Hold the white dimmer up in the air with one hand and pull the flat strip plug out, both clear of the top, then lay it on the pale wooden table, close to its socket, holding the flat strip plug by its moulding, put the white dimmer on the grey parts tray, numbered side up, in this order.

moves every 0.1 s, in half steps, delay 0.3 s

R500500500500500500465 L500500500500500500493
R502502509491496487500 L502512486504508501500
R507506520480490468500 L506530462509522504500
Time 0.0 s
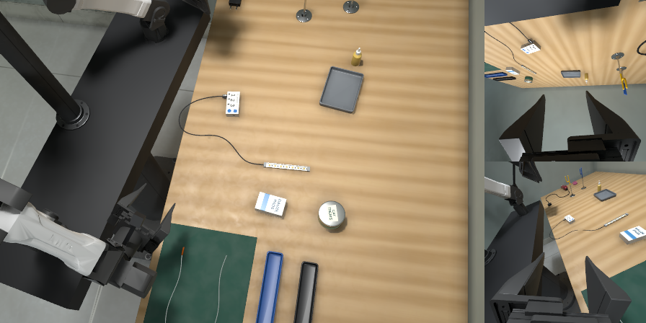C568 R436736326536542583583527451075 L469724448565566464544506590075

R512510534464482447500 L510554437516538508500
R515512547451474427500 L514576415521550514500
R527512548442470414500 L518588409525556515500
R538510545436468407500 L524588409527556509500
R549504542433468402500 L532588411526558505500
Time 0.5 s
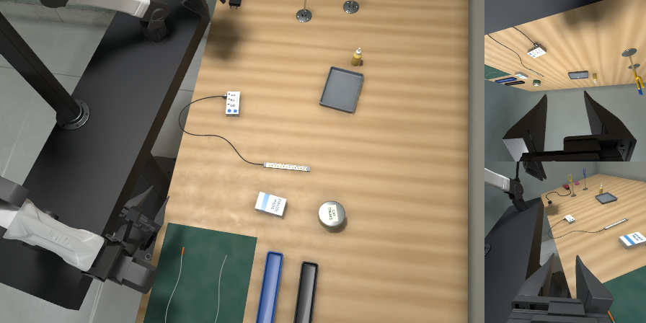C568 R436736330536544582587515454040 L469727440558568456557505582068

R556496539432466397500 L534584410523562498500
R558492540429466399500 L541580407517566492500
R559490542429464401500 L549576401509570488500
R559492542426464404500 L551574402502572484500
R559492542425462406500 L548570403498572483500
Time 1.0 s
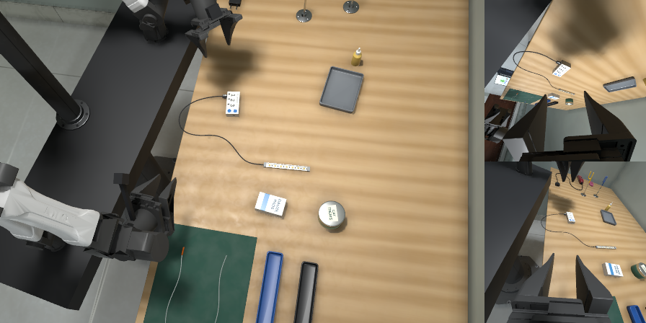C568 R440737339541551575590462477040 L469742421529579446585504552068

R552498538429462417500 L545558408492568481500
R541510532433466431500 L545542415487562480500
R531514523440470445500 L543530424485552479500
R525516515450476456500 L535524439484542481500
R521514508457480466500 L528518449485534486500
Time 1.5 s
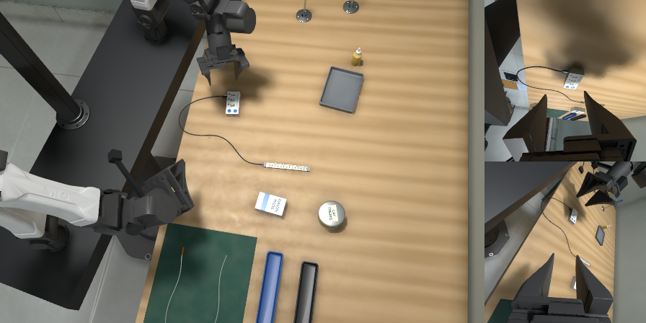C568 R445738349549557566565426517040 L471759408505582444599505516068

R517510505466484472500 L521514458487528488500
R515506504474488481500 L520508464488522491500
L518500470490518491500
hold
hold
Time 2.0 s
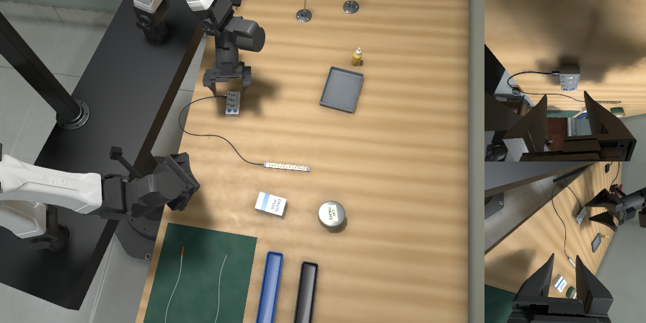C568 R448740352553561558544421543040 L474765401497580440600501497068

hold
hold
R505500503495498497500 L509498482495506497486
R508500508487492493500 L504510478497504497500
R512502516478484488500 L499526473501502496500
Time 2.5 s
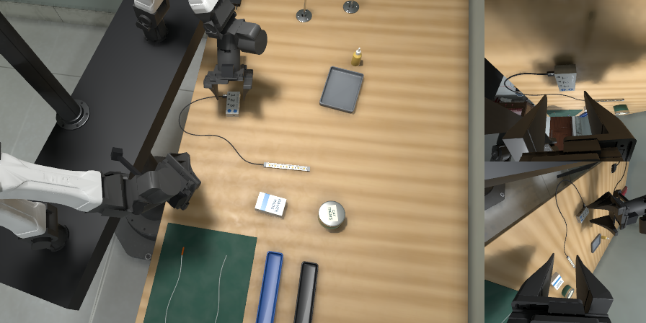C568 R449741352554562556540422548040 L475765399497579439600499492068

R515504522468476481500 L497536470
R518504527459470477500 L497542472503500497500
R518510527453468473500 L499544481
R514516524449468472500 L500540485
R513520522449468474500 L501534488
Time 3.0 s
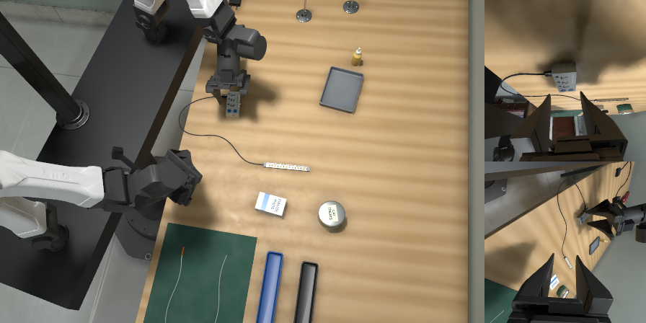C568 R450740354554563555533423555040 L475768396496579438599498490054

R511520520447468474500 L503528490503496497500
R514518518447468472500 L500524492
R514516516447468472500 L499520496
R516514517447466472500 L498518499
R518514517446466471500
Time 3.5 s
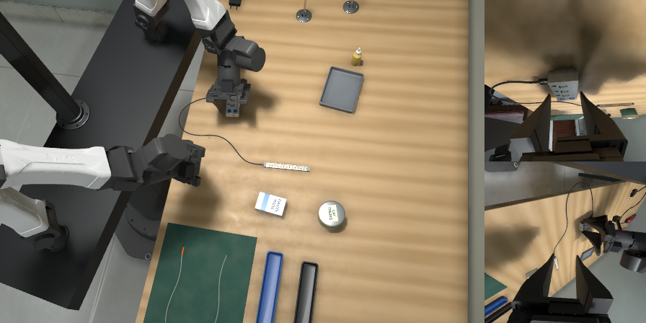C568 R452741360554568550510436576040 L475773393496579439599497490054

R518514517446466471500
R516512517446466469500
R516512517446466469500
R516512517448468470500 L492512506
R518510517449468472500
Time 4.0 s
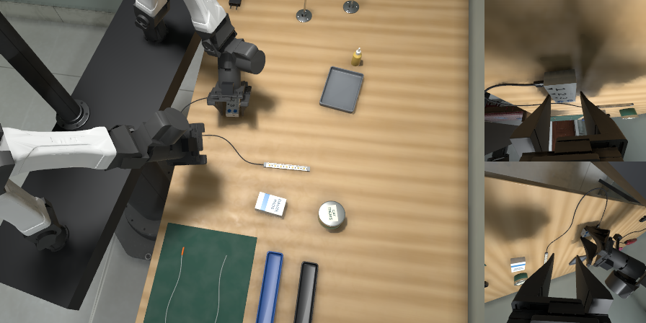C568 R454742365557571542486457589040 L475774392498579439599495490054

R519508515451470473500
R517506513457474476500
R514506508464480480500
R513506505471484484500
R512506503476488488500
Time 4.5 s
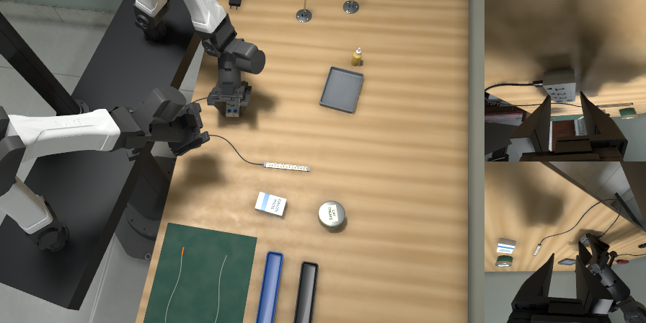C568 R456744370561571535465484592040 L476774392498579438599495490054

R510504503
R507502504487494495500
hold
hold
L490512506503498503468
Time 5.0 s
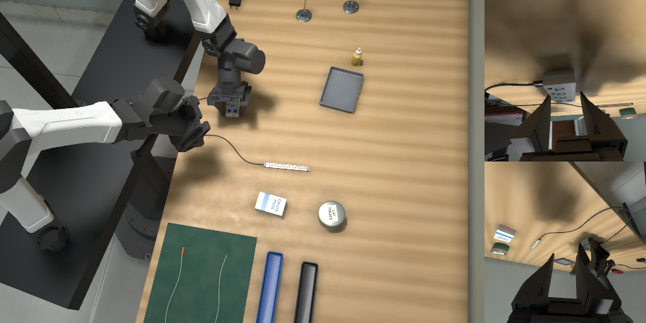C568 R457744371563571531458498591040 L476774392498579438599495490054

hold
hold
hold
R503502505494498498492 L492506506
R512502516 L502474501501498502500
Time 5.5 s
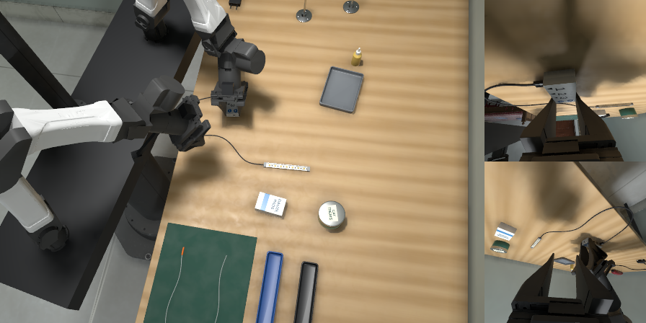C568 R458744371564571531457500590040 L476774392498579438599495490035

R524502527496496499500 L514440495497496503500
R543498549497496497500 L528416495496490514500
R561494568500494494500 L552400491492482523500
R577492586500494492500 L568406493489474532500
R588494599500492492500 L565428503488468546500
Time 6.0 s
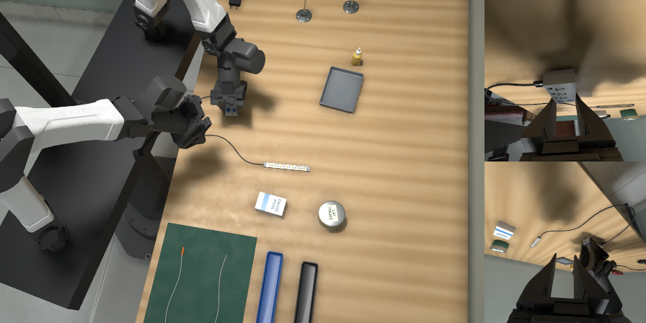C568 R459744372564571530457500590032 L475772393497579439600497491034

R596494606498492491500 L550454513489466557500
R600496607498490491500 L540474515491466568500
R592498605498490493500 L536484512490466570500
R582502598497488495500 L542480507488466569500
R565508585495488497500 L549476501485466564500
